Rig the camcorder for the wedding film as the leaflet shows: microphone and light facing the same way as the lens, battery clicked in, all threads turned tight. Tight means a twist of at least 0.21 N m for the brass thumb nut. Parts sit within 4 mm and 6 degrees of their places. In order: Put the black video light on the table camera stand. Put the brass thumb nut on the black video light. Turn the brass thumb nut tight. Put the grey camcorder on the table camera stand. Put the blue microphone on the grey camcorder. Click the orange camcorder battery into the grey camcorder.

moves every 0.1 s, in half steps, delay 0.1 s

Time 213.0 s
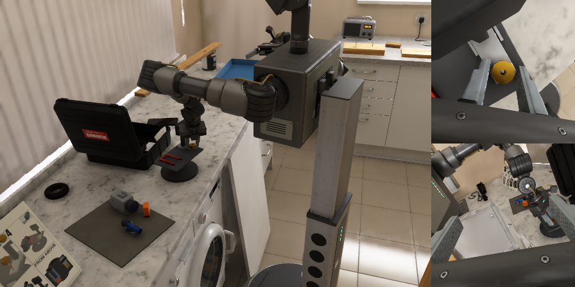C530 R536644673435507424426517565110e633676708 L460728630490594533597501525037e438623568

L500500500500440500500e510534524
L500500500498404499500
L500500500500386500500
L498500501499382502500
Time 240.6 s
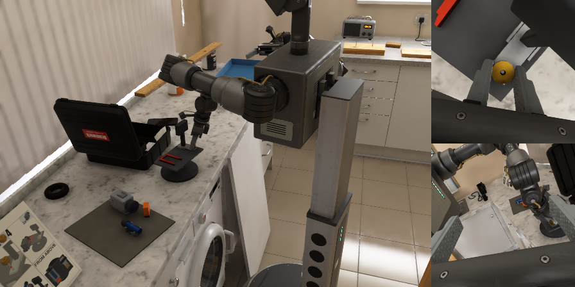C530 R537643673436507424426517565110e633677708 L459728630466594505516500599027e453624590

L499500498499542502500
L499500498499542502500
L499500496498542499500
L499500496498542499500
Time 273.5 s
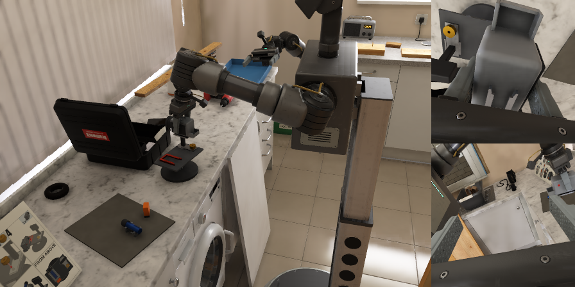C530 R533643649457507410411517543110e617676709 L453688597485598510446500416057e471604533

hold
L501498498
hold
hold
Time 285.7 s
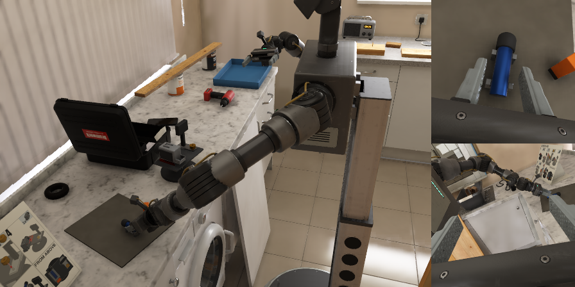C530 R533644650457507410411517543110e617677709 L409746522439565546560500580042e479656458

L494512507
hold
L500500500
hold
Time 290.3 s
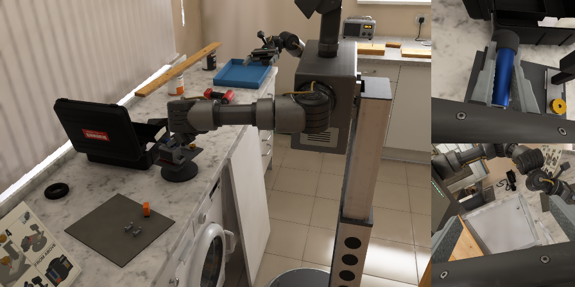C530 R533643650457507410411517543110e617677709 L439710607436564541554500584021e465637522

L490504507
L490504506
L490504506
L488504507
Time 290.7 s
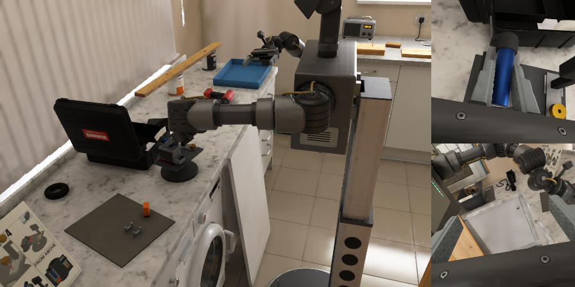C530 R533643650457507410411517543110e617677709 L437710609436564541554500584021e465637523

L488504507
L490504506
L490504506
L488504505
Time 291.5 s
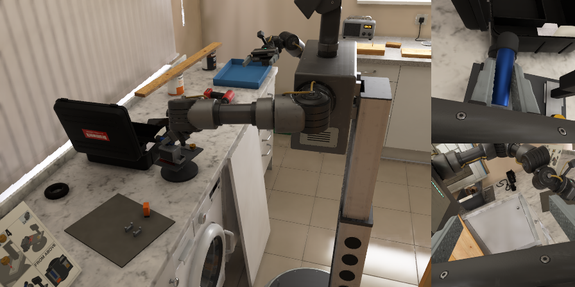C530 R533643650457507410411517543110e617677709 L434709611436565541554500584021e466637525

L500502500
hold
hold
hold
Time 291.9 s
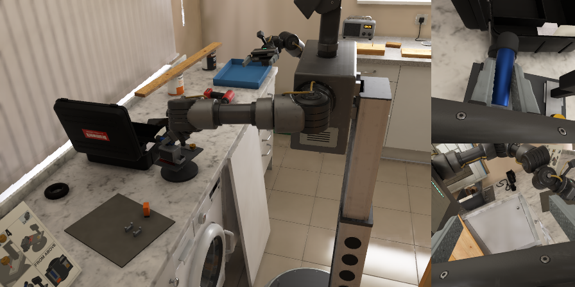C530 R533643650457507410411517543110e617677709 L434709611436565541554500584021e466637525

L498502499
L498502499500500500517
L498504499
hold
hold
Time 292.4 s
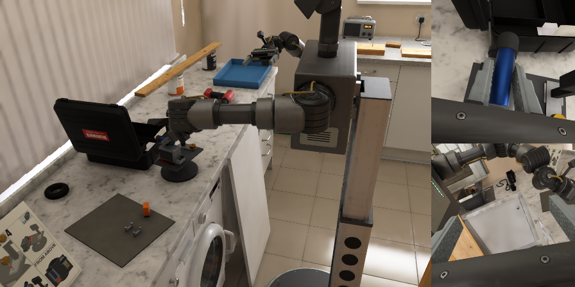C530 R533643650457507410411517543110e617677709 L434710611436564541554500584037e466637524

hold
L508488494
L518470488500500500517
L531450478
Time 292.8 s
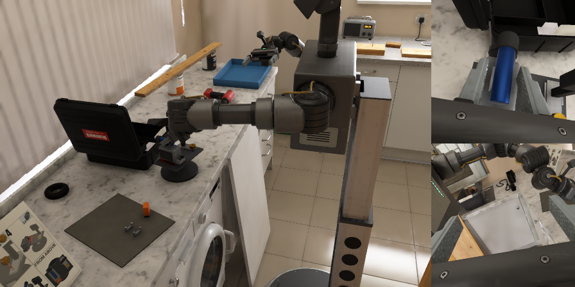C530 R533643650457507410411517543110e617677709 L435708610436565542554500584052e465635523

L541436464
L532458436498492499500
L512498406499482498500
L496534389499474498500e495512457
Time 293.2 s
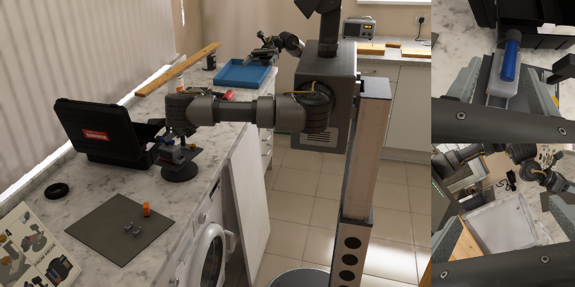C530 R533643650457507410411517543110e617677709 L441700598434565538549499587055e464631517

L485550384499468498500e498522464
L482558387499464498500e498520479
L481562391499462498500e500502500
Re500500500 L478564394498460501500e502498515
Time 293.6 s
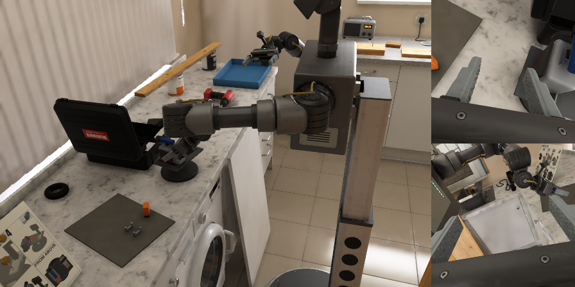C530 R533643650457507410411517543110e617677709 L438711574428566521528499596055e463633511

L475566395498458501500e501518511
L473564405499464502500e503536490
L471570411499468502500
L469564427499476504500
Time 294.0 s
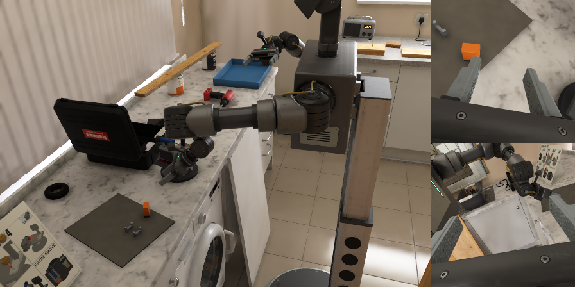C530 R533644650457507410411517543110e617677709 L433724555424565502502499600055e464640510

L470556446499482504500e506546473
L476544468499490502500
L482532484
L488520492
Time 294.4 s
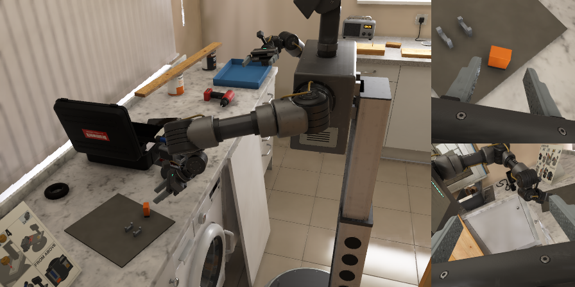C530 R533643650457507410411517543110e617676709 L427734547423564495493500600055e465646505

L495508496
hold
hold
L490514499
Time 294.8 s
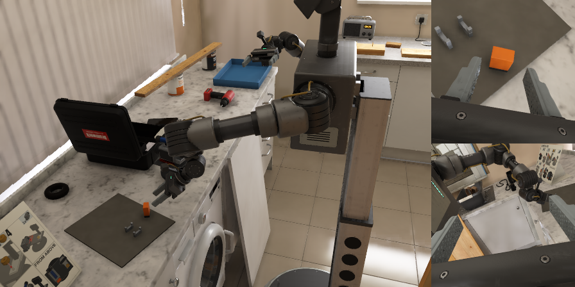C530 R533643650457507410411517543110e617677709 L426735546423564495494500600055e465647505

L478530498
L470540496e504520493
L469542498e505526489
L476536495e506526487
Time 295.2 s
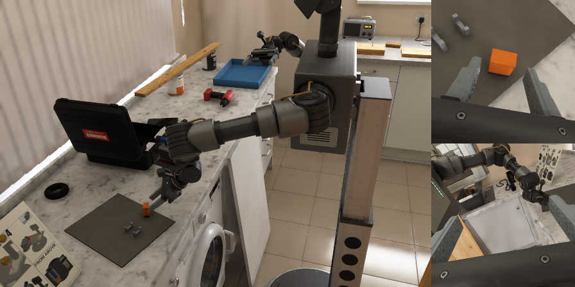C530 R533643650457507410411517543110e617677709 L421743546423564495493500600055e465650504

L482526497500500500469e502516492
Le503512497
L498502501
hold
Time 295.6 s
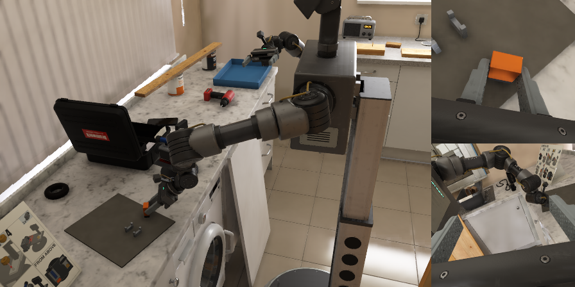C530 R533643650457507410411517543110e617677709 L418746545423564495493500600033e466653503

L500500500
hold
L500496500
L500480500
L501458502500502500500
L510432515501508498500
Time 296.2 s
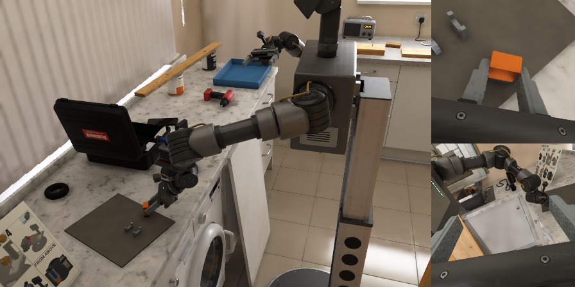C530 R533643650457507410411517543110e617677709 L418744546423564495493500600033e466651501

L522416533501516498500
L537414560501526498500
L552420581499532498500e492446521
L562432597499538498500e491448533
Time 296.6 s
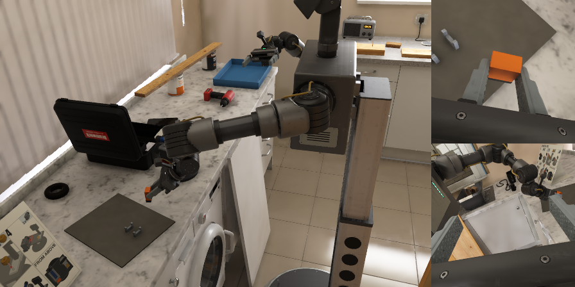C530 R533643650457507410411517543110e617676709 L424727554424565506508500600033e464640501

L566442606501542498500e496454536
L567456608500542500500
L568462613502540501500
L562474603501534502500
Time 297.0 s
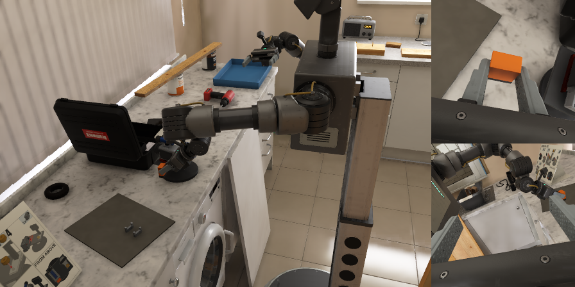C530 R533643650457507410411517543110e617677709 L438716576429566527535500594033e463633510

L555484592501528502500e504494553
L542492578501522502500e507494550
L531498567502516501500
L519506549
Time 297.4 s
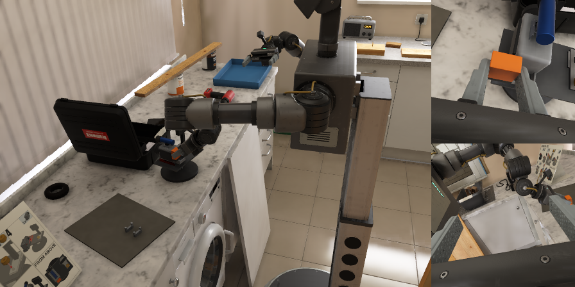C530 R533644650457507410411517543110e617677709 L448713594435564540552500585033e464632520

L507510533
L502510515
hold
hold
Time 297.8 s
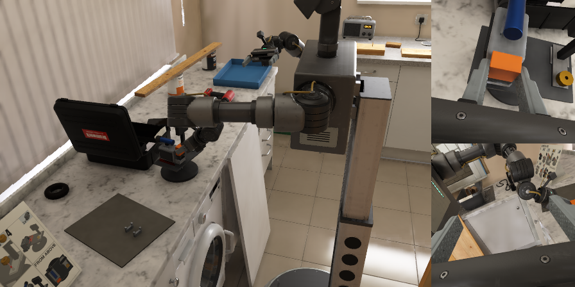C530 R533643650457507410411517543110e617677709 L450715601436564542554500584033e465634524

L500498500
hold
L498502501
L496506501499500502500
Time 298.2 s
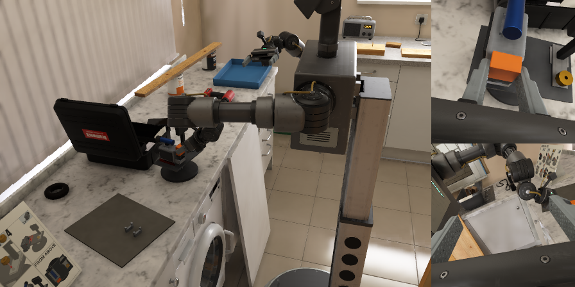C530 R533643650457507410411517543110e617677709 L449715601436564542554500584033e465634524

L495510503
L495510503
L498510501
L500510500
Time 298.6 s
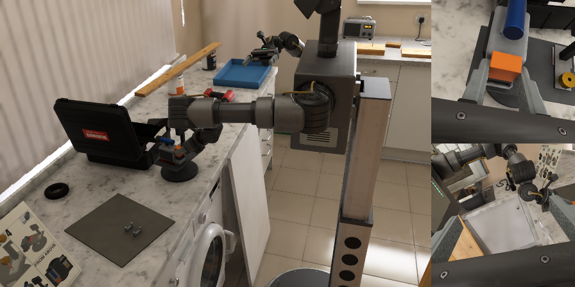C530 R533643650457507410411517543110e617677709 L448717601435564541554500584033e465636525

L500510500
L500510500
L500512500
L498512501500500500500
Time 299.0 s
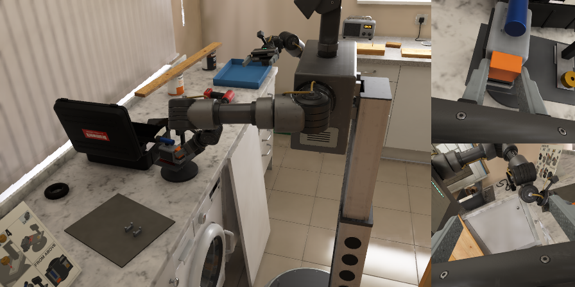C530 R533643650457507410411517543110e617677709 L448719601435564541554500584033e466637525

L498512501
L498512501
L498516501500500500500
L498518501
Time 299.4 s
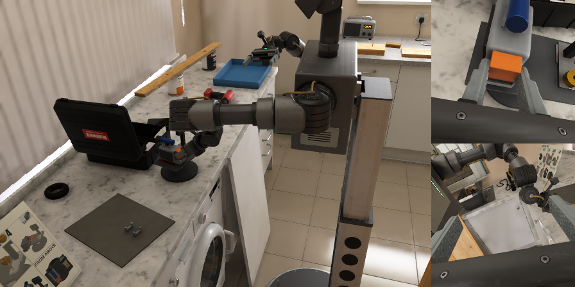C530 R534643650457507410411517543110e617677709 L449720601434563542554500584033e466638525

L498518501
hold
hold
hold
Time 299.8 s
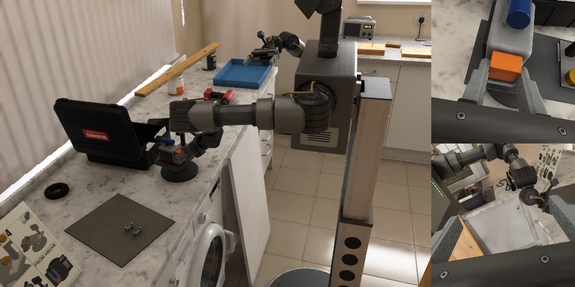C530 R533643650457507410411517543110e617677709 L448721601434563542554500584033e466639525

L498506501
L498502501
L498498501
L498496499
hold
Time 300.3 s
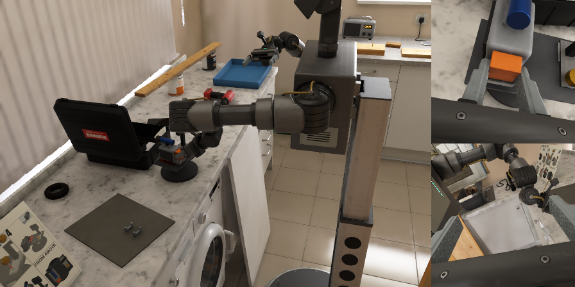C530 R533643650457507410411517543110e617677709 L448721601435564541554500584033e466639525

hold
hold
L500496500
hold
hold
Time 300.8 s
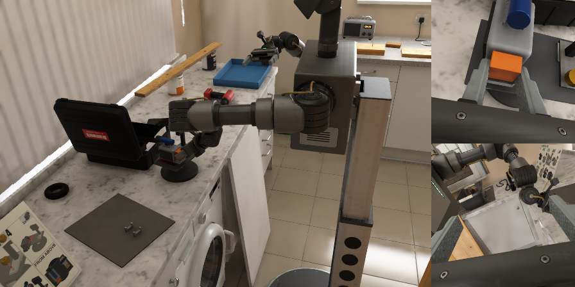C530 R533643650457507410411517543110e617677709 L448721601435564541554500584033e466638525

hold
L500500500
L500502500499500502517
L500504500
hold
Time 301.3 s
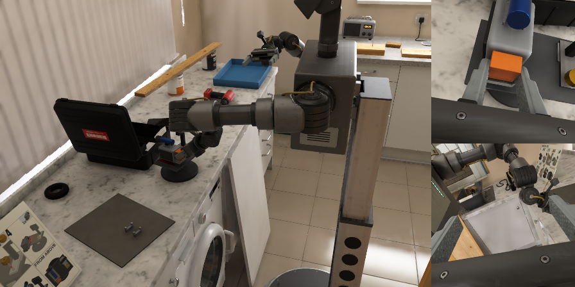C530 R533643650457507410411517543110e617677709 L448721601435564541554501584038e466639525

L500502500
L502498499
L510484493
L521466485502500501530
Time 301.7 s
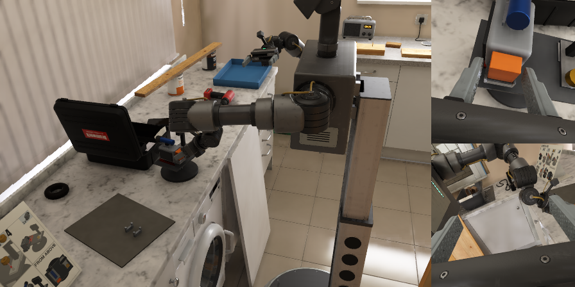C530 R533644650457507410411517543110e617677709 L449720601435564541554501584050e466638525

L533446478e499472498
L543434473500498500500e500464515
L547426472e505450533
L545426473500500500500e514412552
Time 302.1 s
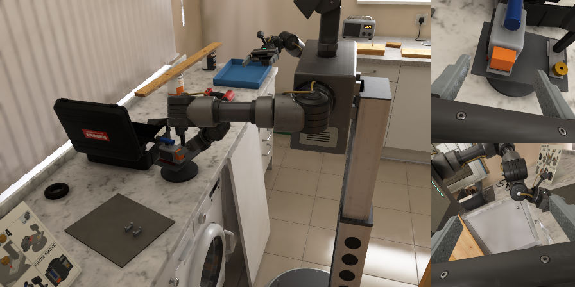C530 R533643650457507410411517543110e618676709 L457707596435563542554500584080e466631526

L540434476e525390565
L534444476e537384569
L526456482e538404558
L519468485e535424545
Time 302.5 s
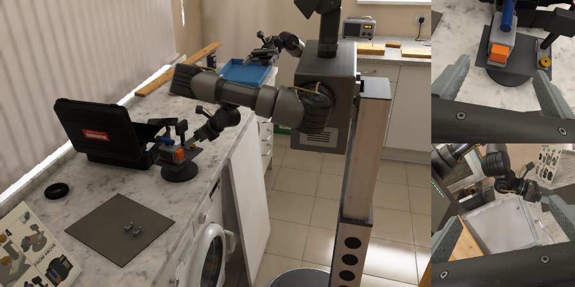C530 R533643650457507410411517543110e617677709 L465696591435563543554499584080e471610538

L509482490498498499500e523456527
hold
L499500498
hold
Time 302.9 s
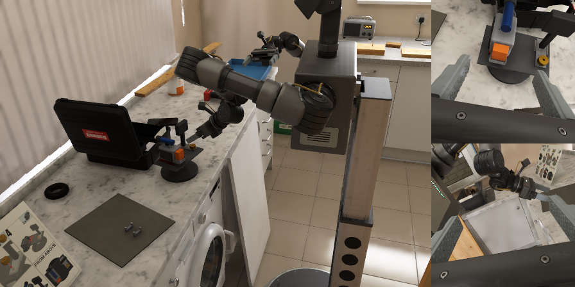C530 R533643650457507410411517543110e617677709 L466693590435563542554500584080e474604541

hold
hold
hold
hold
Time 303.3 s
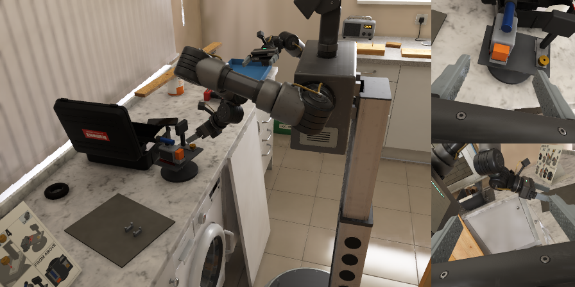C530 R533643650457507410411517543110e617677709 L466693590435563541554500584080e474604541

hold
hold
hold
hold
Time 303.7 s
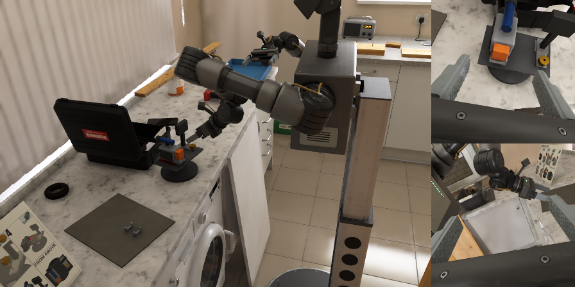C530 R533643650457507410411517543110e617677709 L466693590435563541554500584080e474604541

hold
hold
hold
hold
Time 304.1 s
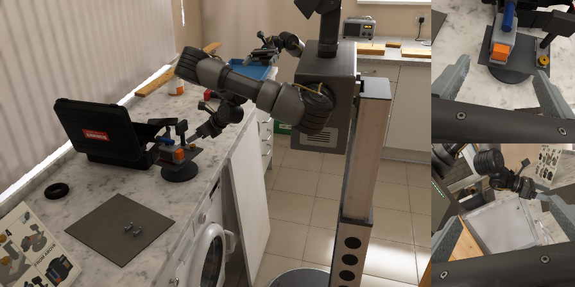C530 R533643650457507410411517543110e617677709 L466693590435563541554500584080e474604541

done
